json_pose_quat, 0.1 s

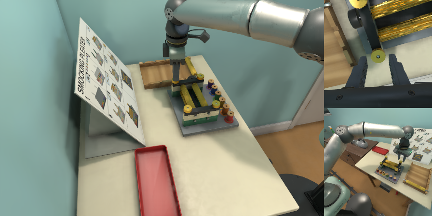R 572 -359 123, 0 0 -100, 22 98 0, 35. Camera 761 275 612, -15 -69 -71, -98 22 -1
{"arm": {"position": [0.572, -0.359, 0.123], "rotation": [0.001, -0.108, -0.994, 0.000], "gripper": 0.035}}

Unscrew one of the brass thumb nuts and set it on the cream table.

{"arm": {"position": [0.572, -0.359, 0.104]}}
